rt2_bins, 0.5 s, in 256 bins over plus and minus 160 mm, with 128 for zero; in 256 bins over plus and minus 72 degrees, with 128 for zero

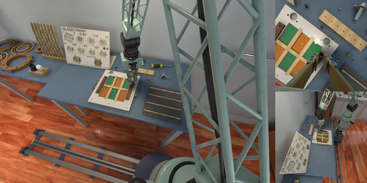R 582 398 913, 0 0 -100, 48 -88 0, 19. Base. Camera 49 227 1581, 55 13 -82, 24 -97 0

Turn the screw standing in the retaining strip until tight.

0 128 128 127 128 128 79 255 128 128 128
